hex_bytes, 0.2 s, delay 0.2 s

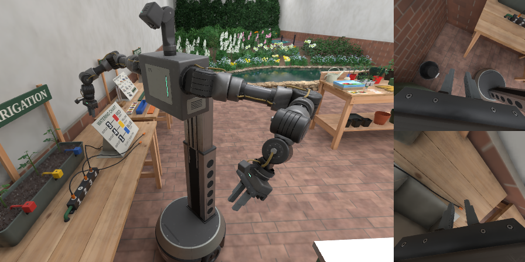R -818 607 1402, -18 98 9, -85 -20 49, 24. L 101 500 439, -56 82 -14, -23 0 97, 24. Base. Camera 831, -1 48 88, 100 3 0

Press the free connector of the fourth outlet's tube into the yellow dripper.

6DB7AE99982268E6E3C72800800800800800800C80800800800
